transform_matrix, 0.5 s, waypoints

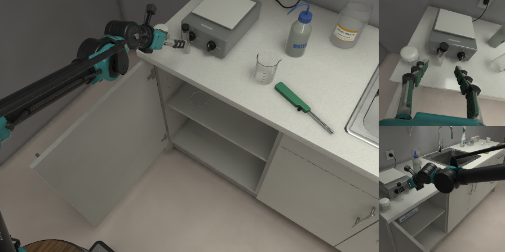R 328 -856 509, -1 -77 -64, -100 1 0, 70. Camera -212 -240 1245, 34 -42 -84, -81 -58 -4
matrix: -0.007 -1.000 -0.008 0.328 -0.637 0.011 -0.771 -0.856 0.771 -0.001 -0.637 0.509; gripper: 0.070

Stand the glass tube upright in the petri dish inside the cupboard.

matrix: -0.003 -1.000 -0.003 0.330 -0.619 0.004 -0.786 -0.927 0.786 -0.001 -0.619 0.457; gripper: 0.041
